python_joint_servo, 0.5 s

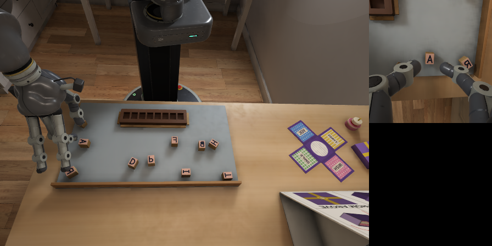R joints 97 52 72 104 -62 72 -15, 465 -336 907, 14 18 -97, 95 -29 8, 30, tips 0 -28 176, 30 125 157, 0 25 178, -30 125 157. Torso joints 696. Camera 824 -160 1406, -51 20 -84, 27 96 7
arm.servo_j([1.686, 0.913, 1.256, 1.823, -1.084, 1.248, -0.260])
arm.gripper.move(0.030)
arm.move_thumb(0.000, -0.028, 0.176)
arm.move_index(0.030, 0.125, 0.157)
arm.move_middle(0.000, 0.025, 0.178)
arm.move_ring(-0.030, 0.125, 0.157)
torso.move(0.696)

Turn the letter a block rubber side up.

arm.servo_j([1.639, 0.999, 1.176, 1.835, -1.151, 1.149, -0.188])
arm.gripper.move(0.026)
arm.move_thumb(0.000, -0.024, 0.176)
arm.move_middle(0.000, 0.022, 0.178)
torso.move(0.697)
